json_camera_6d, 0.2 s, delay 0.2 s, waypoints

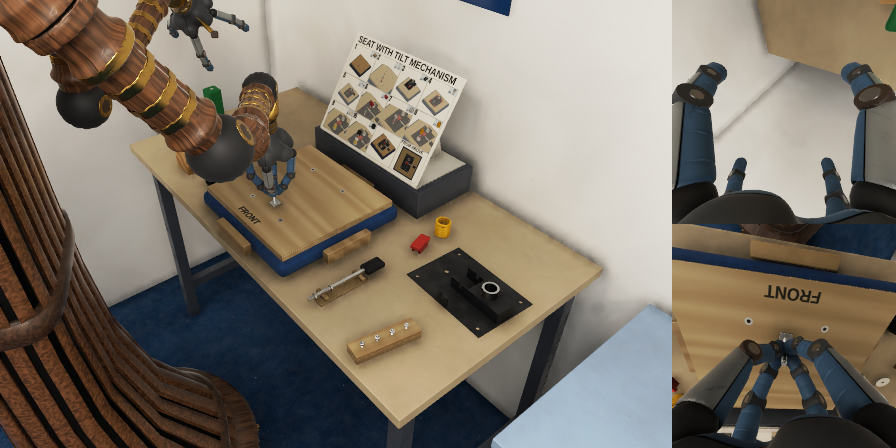R -162 -91 1486, 3 73 68, -1 -68 74, 2, tips 0 -9 179, 11 1 179, 0 13 179, -11 0 179. L -375 -573 1717, 18 7 98, 1 100 -7, 195, tips 0 110 179, 110 0 179, 0 -110 179, -110 0 179. Base. Camera 1772, -2 -78 -62
{"right": {"position": [-0.162, -0.091, 1.486], "rotation": [-1.000, 0.026, 0.012, -0.009, -0.678, 0.735], "gripper": 0.002, "thumb": [0.000, -0.009, 0.179], "index": [0.011, 0.001, 0.179], "middle": [0.000, 0.013, 0.179], "ring": [-0.011, 0.000, 0.179]}, "left": {"position": [-0.375, -0.573, 1.717], "rotation": [0.983, -0.024, -0.184, 0.011, 0.997, -0.074], "gripper": 0.195, "thumb": [0.000, 0.110, 0.179], "index": [0.110, 0.000, 0.179], "middle": [0.000, -0.110, 0.179], "ring": [-0.110, 0.000, 0.179]}, "base": [0.000, 0.000, 0.000]}

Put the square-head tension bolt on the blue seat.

{"right": {"position": [-0.161, -0.091, 1.494], "rotation": [-1.000, 0.018, 0.005, -0.007, -0.630, 0.776], "gripper": 0.000, "thumb": [-0.001, 0.001, 0.174], "index": [0.001, 0.002, 0.174], "middle": [-0.001, -0.003, 0.170], "ring": [0.003, 0.000, 0.171]}, "left": {"position": [-0.375, -0.573, 1.718], "rotation": [0.982, -0.028, -0.186, 0.014, 0.997, -0.075], "gripper": 0.195, "thumb": [0.000, 0.110, 0.179], "index": [0.110, 0.000, 0.179], "middle": [0.000, -0.110, 0.179], "ring": [-0.110, 0.000, 0.179]}, "base": [0.000, 0.000, 0.000]}
